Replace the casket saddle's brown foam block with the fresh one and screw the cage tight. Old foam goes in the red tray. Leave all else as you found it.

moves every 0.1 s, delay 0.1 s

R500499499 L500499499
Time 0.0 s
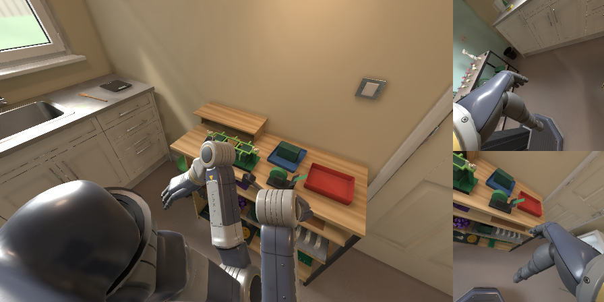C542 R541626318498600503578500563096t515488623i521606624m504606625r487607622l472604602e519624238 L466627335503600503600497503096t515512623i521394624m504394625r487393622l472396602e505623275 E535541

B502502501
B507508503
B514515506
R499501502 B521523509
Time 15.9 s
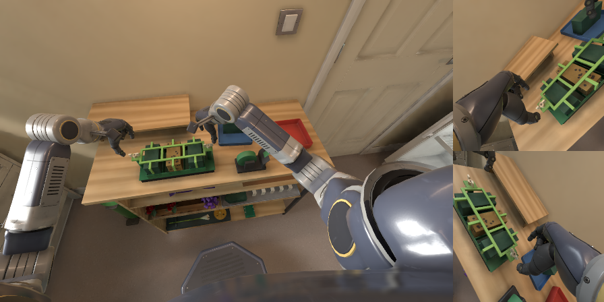C556 R481627354501600500438501578035t515511625i515580625m506543575r490540567l479539560e560613306 L412627342500600500488500401035t515489625i515420625m506457575r490460567l479461560e396610248 E484556

R501505499t500502500i500496500m500500499r500500499 L501504499t500498500i500504500r500500499
R500504499t501514498i501483497m500500497r500500497l500500498 L501504499t501486498i501517497m500500497r500500498l500500498
R500503499t500499500i500499500m501500500r499500500l501500500 L500503499t500501500i500501500m500500499r500499500l500500499
R501503499t499500500m500500501r500500501 L500503499t499500500m500500501l500500501
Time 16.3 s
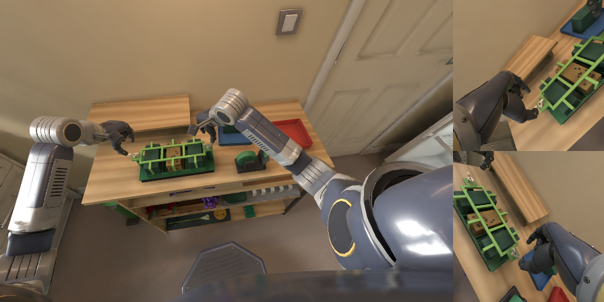C556 R481629354501600500438501578020t516521624i516568624m506543573r490540565l479539559e560614305 L412629342500600500488500401020t516479624i516432624m506457573r490460565l479461559e396611247 E484556

R501503499t499496500l500500501 L501503499t499504500r500500501l500500501
R501502499t500499500 L501502499t500501500m500500501
hold
hold
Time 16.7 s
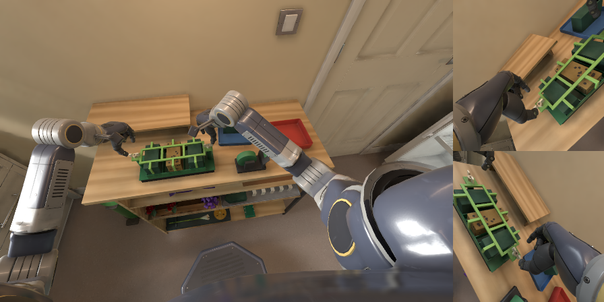C556 R481630354501600500438501578028t515517624i516576625m506543574r490540566l479539560e561614304 L412630342500600500488500401028t515483624i515424625m506457575r490460566l478461560e397611247 E484556

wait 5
R506509484 L498508495
R512517471 L496516492
R512516471501501501500 L496516491
R509513479e506513473 L496513492
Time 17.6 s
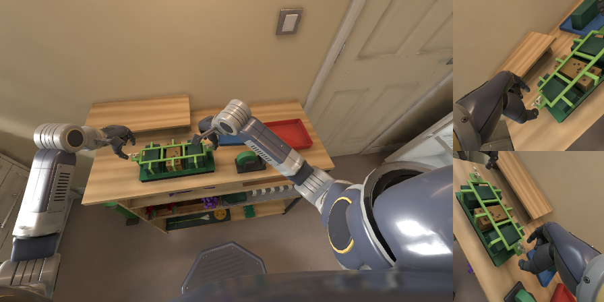C556 R484634347501600500438500578028t515517624i516576625m506543574r490540566l479539560e562619296 L411634340500600500488500401028t515483624i515424625m506457575r490460566l478461560e398613244 E484556

R508512490 L494512495
R509511500 L492511496
R509507506 L493507494
R508502508 L494501491
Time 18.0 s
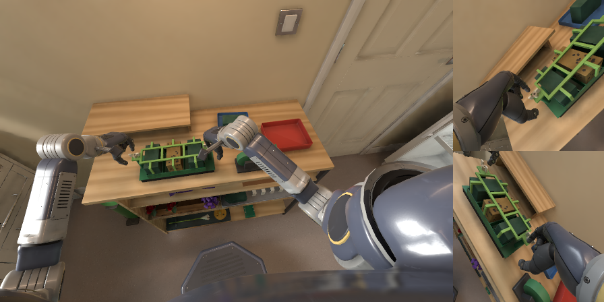C556 R488640343500600501438499579028t515517624i516576625m506543574r490540566l479539560e565624286 L408640338500600500488500401028t515483624i515424625m506457575r490460566l478461560e401617240 E484556

R506499509 L496498488
R503499510 L498499487e500502491
R501499512i499502500 L502500487
R498500513 L504500487i500503500
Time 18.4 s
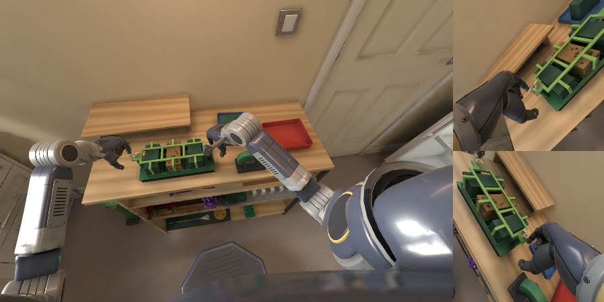C556 R490640347500600500438500579027t515517624i516574625m506543574r490540566l479539560e565623288 L406640334500600500488500401029t515483624i515421626m506457575r490460566l478461560e401617236 E484556

R492500511i498504500 L509500489500502500500i500504500
R488499507i499505500 L513499491500504500500i500505500
R486499502i499505500 L516499496499504500500
R485500496i500505500 L516500502499505500500i501504499
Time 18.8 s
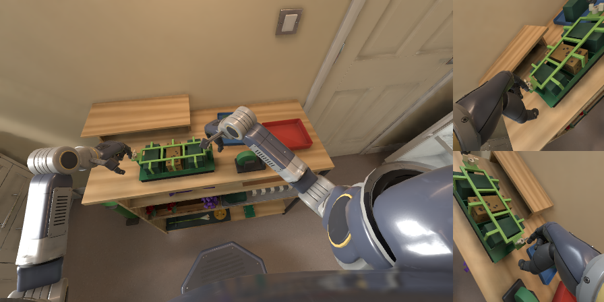C556 R486640352500600500438500579028t515517624i515576625m506543574r490540566l479539560e563620295 L410640329500600500485500401028t515483624i514423626m506457574r490460566l478461560e404620233 E484556

R487500491 L514499509500505500500
R490499488 L509499514500505500500
R494499485 L502499516500505500500
R500500483i501499501 L496500516500504500500i500496501
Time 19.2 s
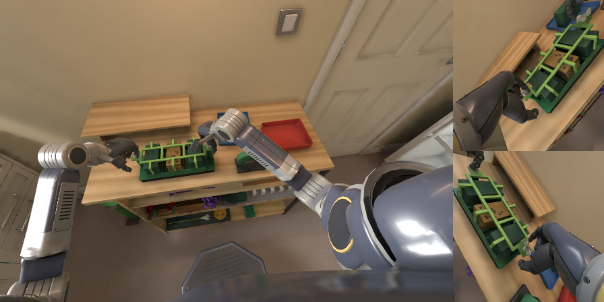C556 R480640349500600501439499579031t515517624i514581625m506543574r490540566l479539560e561621295 L415640334500600499478499403026t515483624i515428624m506457574r490460566l478461560e401617239 E484556

R506500484i501496501 L490499514501504500500i500495501
R510500487i501495500e507504488 L485499509501505500500i500494501
R514500492i501493500 L482499503501504500500i499495501
R516500497 L482499497500504500500i499495500
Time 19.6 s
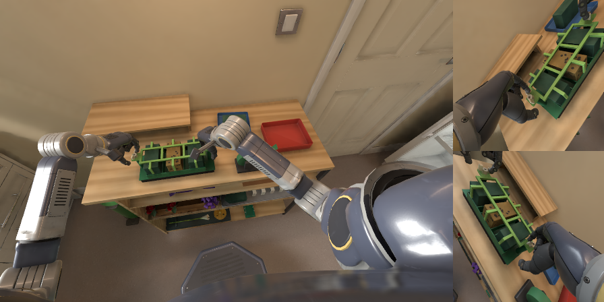C556 R483640343500600501438499579031t515517624i515581626m506543574r490540566l479539560e563623289 L410640339500600500471500404028t515483624i516424625m506457574r490460566l478461560e398614242 E484556

R516500502i500493500 L485499491500504500500
R515499506i500494499 L489499486500504500500i499500500e495498490
R511499511i499495499 L495499483500504500500i499503500
R507499515 L501499483500505500500i499505500
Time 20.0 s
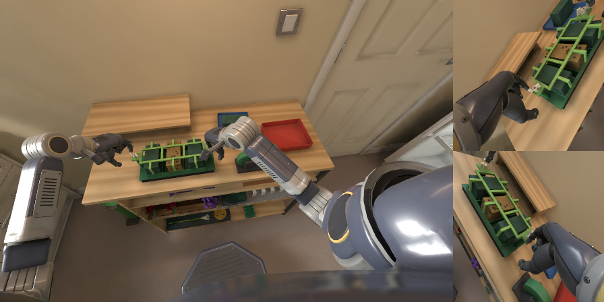C556 R489640343500600500438500579027t515517624i516575626m506543574r490540566l479539560e565624286 L405640336500600500465500406031t515483624i515418626m506457574r490460566l478461560e397613239 E484556

R501499515i499501500 L508500485500505500500i500506500
R496499514i499503500 L512500489500504500500i501507500
R490499511i499504500 L516500495499504500500i502507500
R487500507i499506500 L518499500499505500500i502506499
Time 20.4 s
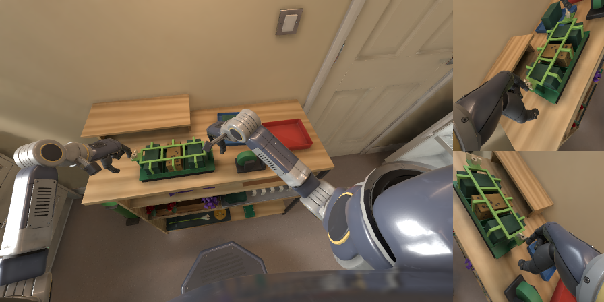C556 R489640351500600500438500579025t515517624i515571625m506543574r490540566l479539560e565621293 L407640330500600500459500409028t515483624i514423626m506457574r490460566l478461560e398615235 E484556

R486500501i499506501 L516499507500505500500
R485500496i499506501 L511500513500505500500
R487500491i500505501 L504500516500505500500i500497501
R490499487i500504500 L499500517500505500500i500495501
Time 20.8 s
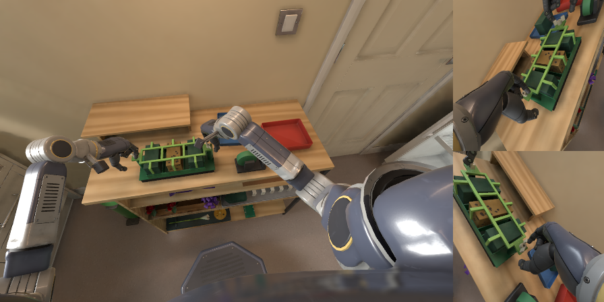C556 R483640352500600500439500579028t515517624i514576625m506543574r490540566l479539560e562620296 L412640333500600500453500412025t515483624i516429624m506457574r490460566l478461560e397614239 E484556

R495499484 L493499515501504500500i499494501
R501500483i501500500 L487498511501504500500i499494501
R507500485i501497500e505505490 L484499505500504500500i499494500
R511499487i501496500 L482499500500504500500i499496500
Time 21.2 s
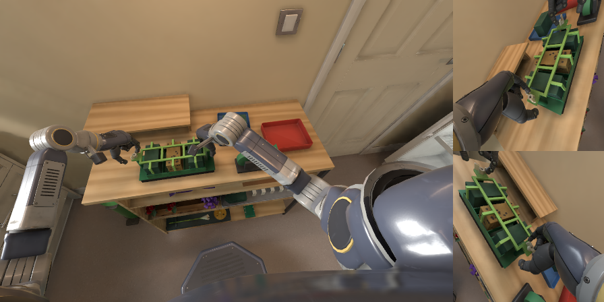C556 R481640345500600501439499579031t515517624i514582626m506543574r490540566l479539560e562622292 L409640340500600500446500416028t515483624i516424626m506457574r490460566l478461560e394609246 E484556

R514500492i501494500 L484499494501504500500
R516500497i501493500 L486499488501504500500
R516499502i501492500 L492499484500505500500i499503500e496498491
R515499507i500493499 L499499483500505501500i500505500
